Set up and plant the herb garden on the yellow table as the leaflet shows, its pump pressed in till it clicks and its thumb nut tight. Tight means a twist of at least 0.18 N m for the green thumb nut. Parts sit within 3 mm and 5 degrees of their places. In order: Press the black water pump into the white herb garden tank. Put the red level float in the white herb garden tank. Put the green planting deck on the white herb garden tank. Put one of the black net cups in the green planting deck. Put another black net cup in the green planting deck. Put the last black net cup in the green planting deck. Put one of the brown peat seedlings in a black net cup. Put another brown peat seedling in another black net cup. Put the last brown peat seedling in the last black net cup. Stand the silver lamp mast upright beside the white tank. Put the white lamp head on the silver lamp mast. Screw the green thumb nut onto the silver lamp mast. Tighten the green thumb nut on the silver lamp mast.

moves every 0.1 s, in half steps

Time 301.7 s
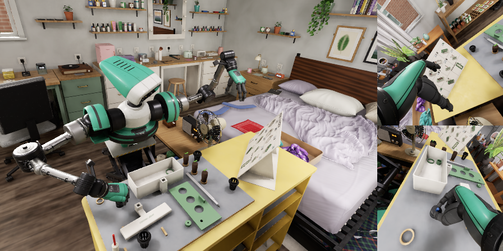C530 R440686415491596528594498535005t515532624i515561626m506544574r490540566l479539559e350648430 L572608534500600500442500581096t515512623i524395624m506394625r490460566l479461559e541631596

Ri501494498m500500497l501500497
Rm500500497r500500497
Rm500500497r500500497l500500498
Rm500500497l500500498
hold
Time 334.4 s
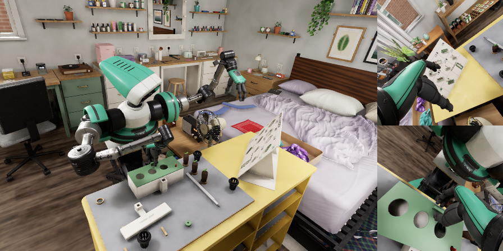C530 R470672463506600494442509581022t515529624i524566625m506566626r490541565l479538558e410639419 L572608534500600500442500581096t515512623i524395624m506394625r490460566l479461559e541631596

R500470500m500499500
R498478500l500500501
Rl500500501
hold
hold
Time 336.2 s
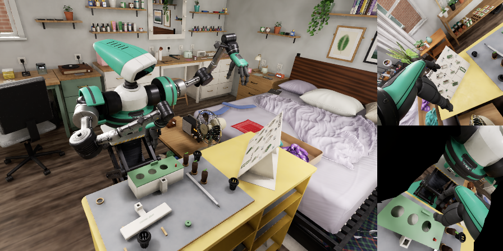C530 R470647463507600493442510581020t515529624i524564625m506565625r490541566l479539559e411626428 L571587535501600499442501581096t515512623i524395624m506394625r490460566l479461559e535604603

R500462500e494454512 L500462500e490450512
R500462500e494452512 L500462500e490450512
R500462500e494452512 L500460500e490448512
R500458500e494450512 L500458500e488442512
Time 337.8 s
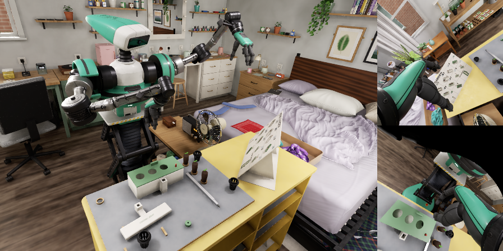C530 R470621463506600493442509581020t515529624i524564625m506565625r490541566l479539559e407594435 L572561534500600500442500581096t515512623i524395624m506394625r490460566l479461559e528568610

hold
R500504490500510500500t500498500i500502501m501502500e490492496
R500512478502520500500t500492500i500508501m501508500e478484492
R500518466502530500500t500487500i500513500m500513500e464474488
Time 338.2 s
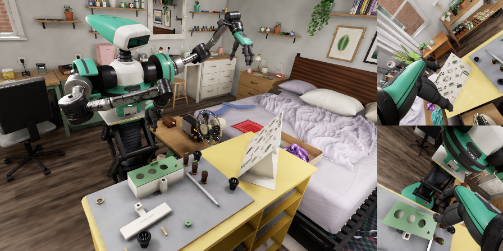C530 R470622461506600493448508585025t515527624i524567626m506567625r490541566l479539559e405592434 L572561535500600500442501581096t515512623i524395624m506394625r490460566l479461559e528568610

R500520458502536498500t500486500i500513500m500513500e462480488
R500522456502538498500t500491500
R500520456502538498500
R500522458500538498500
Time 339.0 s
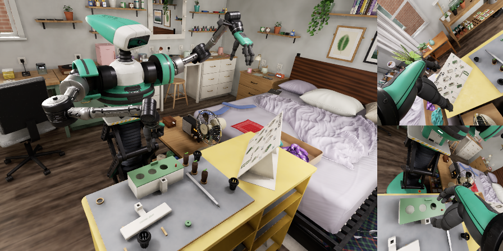C530 R471633441503600494505506600051t515513624i524580626m506580625r490541566l479539559e392594431 L572561534500600500442501581096t515512623i524395624m506394625r490460566l479461559e528568610

R502522456500538498500
R502522458500538498500
R502522458502538498500
R500524458502536498500
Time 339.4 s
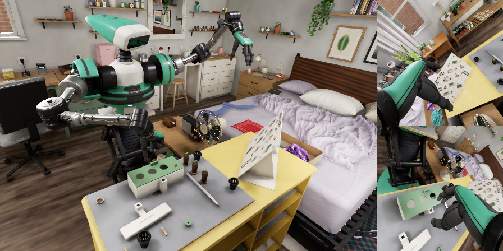C530 R472638431502600495533504594051t515513624i524580626m506580625r490541566l479539559e387596431 L572561534500600500442501581096t515512623i524395624m506394625r490460566l479461559e528568610

R500522458500536498500
R502522458500538500500
R502522458500538500500
R502522458500538498500
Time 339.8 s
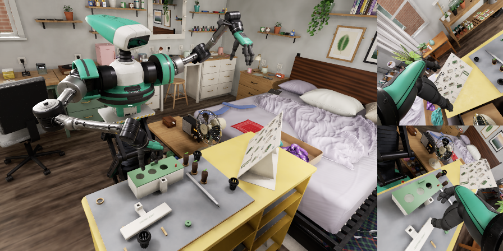C530 R472643422501600495558503581051t515513624i524580626m506580625r490541566l479539559e383599431 L572561534500600500442501581096t515512623i524395624m506394625r490460566l479461559e528568610

R500522458500538498500
R500524458500538498500
R502522458502536498500e484502502
R500524456502536498500
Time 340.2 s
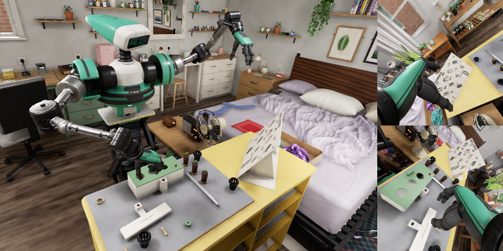C530 R472648412501600497579501562051t515513624i524580626m506580625r490541566l479539559e380600431 L572561534501600500442501581096t515512623i524395624m506394625r490460566l479461559e528568610

R500522456500538498500
R502524460500538500500
R502522458500538500500
R500522458500538498500
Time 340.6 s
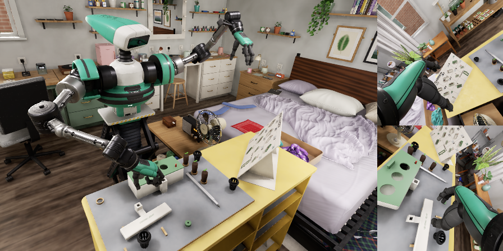C530 R472654403500600498593501536051t515513624i524580626m506580625r490541566l479539559e378602431 L572561534501600500442501581096t515512623i524395624m506394625r490460566l479461559e528568610

R500524458500538498500
R502524458500538498500
R502522458500536498500e500498500
R502522458500536500500
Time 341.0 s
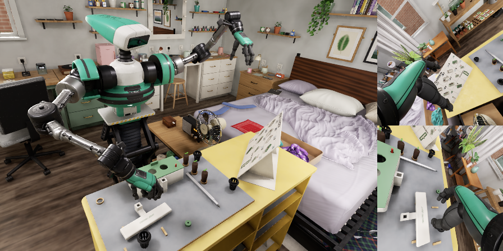C530 R473658395501600499599500513051t515513624i524580626m506580625r490541566l479539559e377603432 L572561534501600500442501581096t515512623i524395624m506394625r490460566l479461559e528568610

R502522458500538500500 L500500500
R502524458500538498500
R500524458500538498500
R500524460500538500500
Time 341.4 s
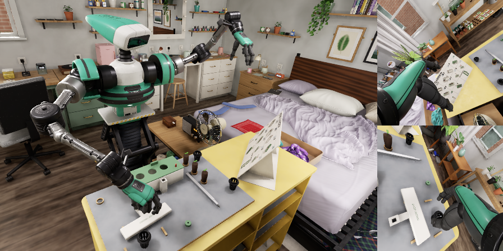C530 R473664384501600500598499480051t515513624i524580626m506580625r490541566l479539559e378603432 L572561534501600500442501581096t515512623i524395624m506394625r490460566l479461559e528568610

R502526460500538500500
R502526460500538498500
R502528462500538498500
R502532466500538500500
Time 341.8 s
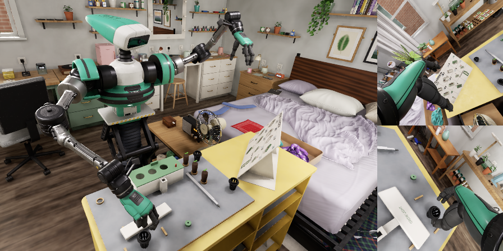C530 R474670376502600502588499453051t515513624i524580626m506580625r490541566l479539559e382605432 L572561534501600500442501581096t515512623i524395624m506394625r490460566l479461559e528568610

R500534472500536500500e520502500
R500532480500530500500e516502500
R500528488498522500500e512504500
R500516496498512500500
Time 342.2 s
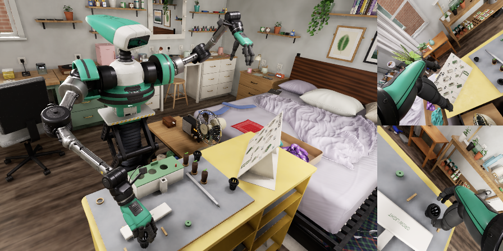C530 R474677372502600501577499436051t515513624i524580626m506580625r490541566l479539559e386606432 L572561534500600500442501581096t515512623i524395624m506394625r490460566l479461559e528568610

hold
hold
hold
R498506500498500502500
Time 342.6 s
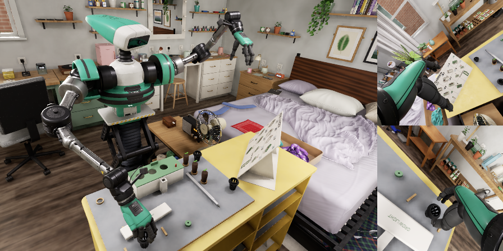C530 R474677372502600501577499436051t515513624i524580626m506580625r490541566l479539559e386606432 L572561534501600500442501581096t515512623i524395624m506394625r490460566l479461559e528568610

R498514498496500502500t500504500i500497500m500497500
R498520500496500502500t500506500i500495500m500495500
R498518500t500506500i500495500m500495500
R500512500t500505500i500494500m500495500
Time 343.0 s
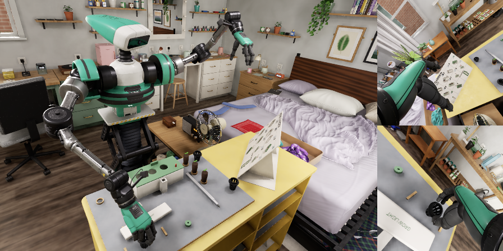C530 R473681372501600499577498436041t515519625i524575626m506575625r490541566l479539559e387607432 L572561534500600500442501581096t515512623i524395624m506394625r490460566l479461559e528568610

R500506500t500504500i500494500m500495500
Rt500504500i500494500m500495500
R500500500t500504500i500494500m500495500
R500502500t500499500i500493500m500500499
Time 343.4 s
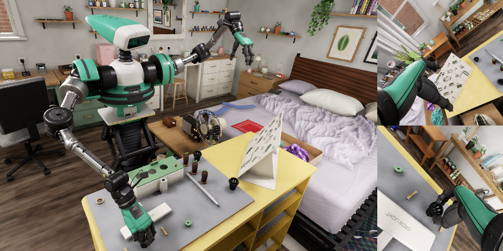C530 R473681372501600499577498436034t515521625i524569626m506572626r490541566l479539559e387608433 L572561534501600500442501581096t515512623i524395624m506394625r490460566l479461559e528568610

Rt500504499i499497499m500498499
Rt501510498i499496499m500496499r500500498l500501499
Rt502517496i499494498m500493498r500500497l501500497
Ri499493498
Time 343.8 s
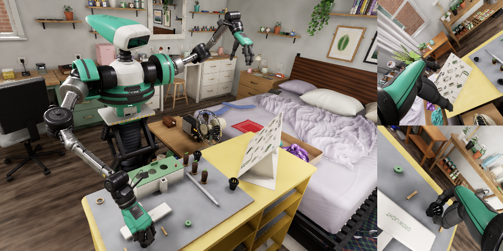C530 R473682372501600499577498436033t515522624i524569626m506572626r490541564l479539557e387608433 L572561534501600500442501581096t515512623i524395624m506394625r490460566l479461559e528568610

Ri499492498m500491497r500500497l501500497
R498498500r500500497
R498476500l500500498
R500446500500498500500t501515497r499500497l500500498
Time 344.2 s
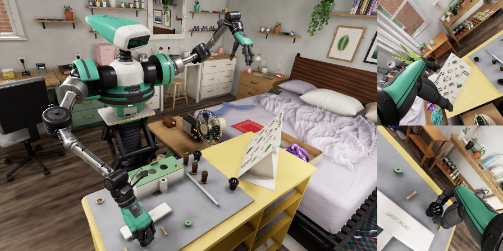C530 R473680372501600499577498436033t515522624i524569626m507572626r491541561l479539555e386607432 L572561534500600500442501581096t515512623i524395624m506394625r490460566l479461559e528568610

R500416502500494500500
R498404512500494500500r500500497l500501498
R492412536500492500500e456456494
R486432566502490502500
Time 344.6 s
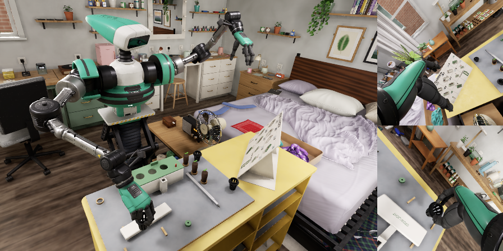C530 R472660377501600498580498440033t515522624i524568626m507572626r490540558l479540552e379599431 L572561534500600500442501581096t515512623i524395624m506394625r490460566l479461559e528568610

R480454586502490502500r500501498l500501499
R478474598502490500500
R476486602502490500500
R476492604502490500500t502515497r499501499l500501499
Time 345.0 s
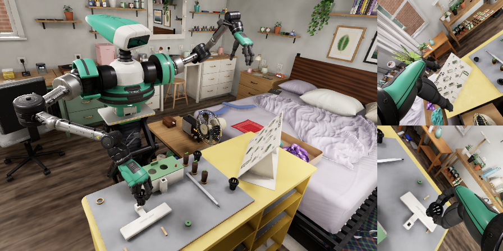C530 R467654398501600498584498446033t515522624i524568626m507572626r490541557l478541551e365595432 L572561534500600500442501581096t515512623i524395624m506394625r490460566l479461559e528568610

R478498604502492500500e456492512
R478500604502492500500
R478504606502490502500
R478508606502490502500
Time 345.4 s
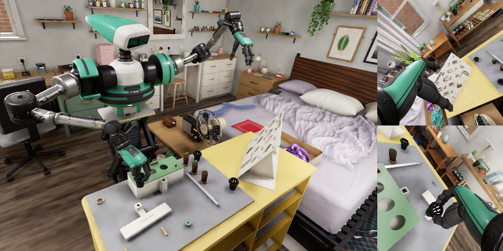C530 R462654421501600498588498452033t515522624i524569626m507572626r490542556l478542551e356595435 L572561534500600500442501581096t515512623i524395624m506394625r490460566l479461559e528568610

R478510602502490500500
R478516596502490500500
R484524574502492500500
R490530548502494500500
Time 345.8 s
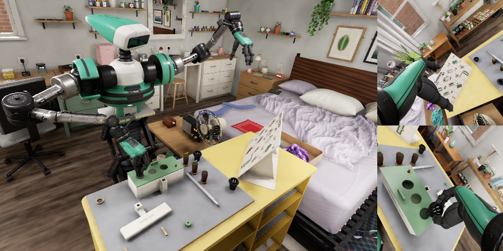C530 R458659439502600498591498458033t515522624i524569626m507572626r490542556l478542551e352597437 L572561535500600500442501581096t515512623i524395624m506394625r490460566l479461559e528568610

R496520522
R498508506
hold
hold
R500498500
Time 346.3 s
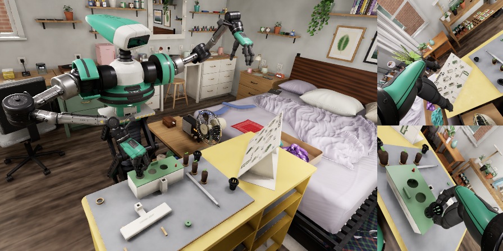C530 R458661440501600499591498458033t515522624i524569626m507572626r490542556l478542551e351598437 L572561534501600500442501581096t515512623i524395624m506394625r490460566l479461559e528568610

hold
R500508498e504496498
R502524498
R504538498
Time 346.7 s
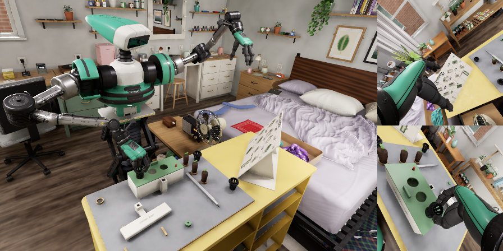C530 R458664440501600499591498458033t515522624i524569626m507572626r490542556l478542551e352598437 L572561534501600500442501581096t515512623i524395624m506394625r490460566l479461559e528568610

R502544500500500502500m499490496r500501500
R500540500
R498530500
R498520502
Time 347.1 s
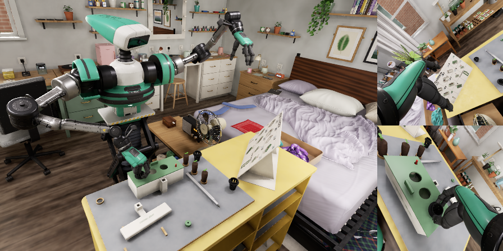C530 R458672440500600499591499458031t515522624i524569626m506568624r490543556l478542551e354601437 L572561534500600500442501581096t515512623i524395624m506394625r490460566l479461559e528568610

R500508500m500495499
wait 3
Rt501507499i499496499m500498499
Rt500501500i500500501m500500499
Rt500499500i500501500m500501500
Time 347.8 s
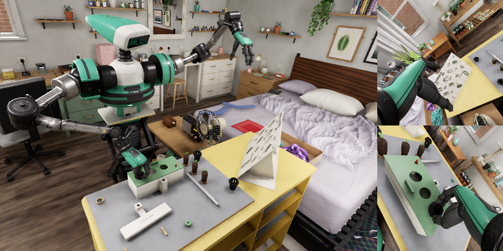C530 R458672440501600499591499458032t515521624i524569626m506568624r490543556l478542551e354602437 L572561534501600500442501581096t515512623i524395624m506394625r490460566l479461559e528568610

Rt500499500i500502500m500502500
R500500500500500500500t500498500i500503500m500502501
R500500500t500498500i500503500m500503500
Rt500494500i500510500m500507501r500500503l500499503
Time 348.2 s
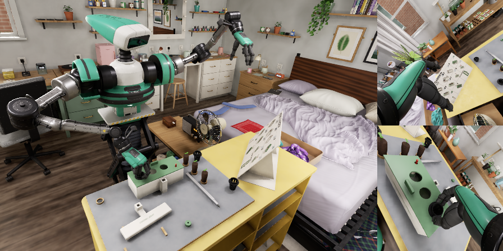C530 R458672440501600499591499458037t515519625i524572626m506571624r490543556l478542551e354602437 L572561534500600500442501581096t515512623i524395624m506394625r490460566l479461559e528568610

Rt500496500i500508500m500508501r500499504
Ri500505500m501508501l501498506
Rm501504501r500498506l500499504
Rm500501500r500500504l500500503
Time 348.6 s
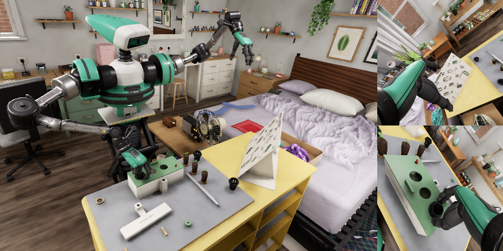C530 R458672440501600499591499458048t515515624i524579626m506579625r490541561l478540556e354602437 L572561534500600500442501581096t515512623i524395624m506394625r490460566l479461559e528568610

Rl500500502
Rm500499500r500500502
Rr500499503l501500501
R500486500r500499502l501500501
R500464500
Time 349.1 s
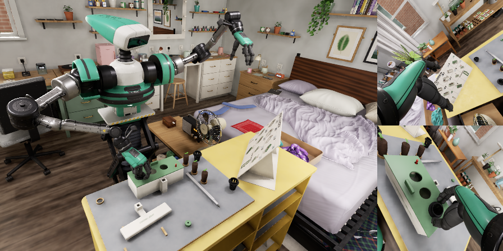C530 R458671440501600499591499458048t515515624i524579626m506578625r490540566l479540558e354602437 L572561534501600500442501581096t515512623i524395624m506394625r490460566l479461559e528568610

R510448510500498500500t500498500i499502500m500502500
R530444528500496500500l500499501
R552454544500494500500e556490478
R568474556500492500500e578498474
